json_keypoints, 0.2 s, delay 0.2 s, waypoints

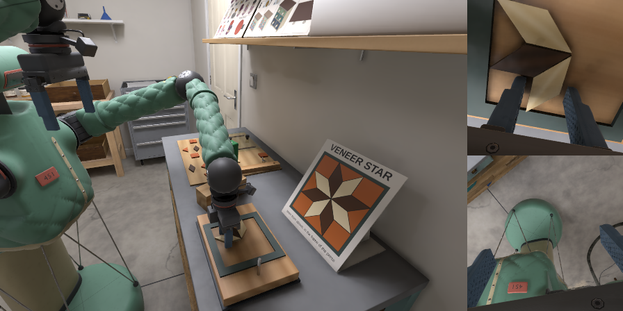R 429 -205 410, 0 0 -100, 0 -100 0, 110. L 751 -198 51, 0 0 -100, 37 -93 0, 41. Camera 783 -668 553, -2 89 -45, 100 2 0
{"right": {"points": [429.2, -205.4, 530.1, 428.9, -140.4, 410.1, 428.9, -270.4, 410.1]}, "left": {"points": [750.7, -197.9, 170.9, 761.9, -226.3, 50.9, 739.6, -169.4, 50.9]}}

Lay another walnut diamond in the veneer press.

{"right": {"points": [429.3, -205.4, 530.0, 429.1, -140.6, 409.9, 429.1, -270.6, 410.1]}, "left": {"points": [748.0, -195.2, 188.4, 759.3, -222.9, 68.3, 736.5, -166.3, 68.6]}}
